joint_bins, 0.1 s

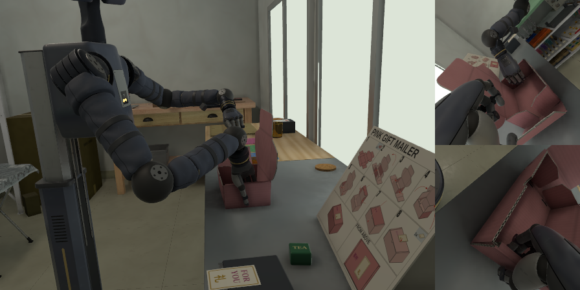R joints 34 27 -50 99 47 -78 -45, 486 -91 21, 22 -29 -93, 2 96 -30, 10, tips 15 37 123, 21 61 124, 4 63 124, -13 60 121, -28 63 109. L joints 38 61 -44 102 113 -61 -73, 477 209 157, 15 -28 -95, 0 96 -29, 30, tips 16 -16 107, 16 -78 107, 6 -44 74, -10 -41 66, -21 -39 60. Torso joints 739. Base. Camera 380 -1100 442, 3 97 -22, 100 -4 -6

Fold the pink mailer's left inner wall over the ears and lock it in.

128 128 128 128 128 128 128 21 128 128 128 128 128 128 128 128 128 128 128 128 128 128 128 118 134 136 121 142 124 108 79 128 128 128 128 128 128 128 128 128 128 128 128 128 128 128 128 128 128 128
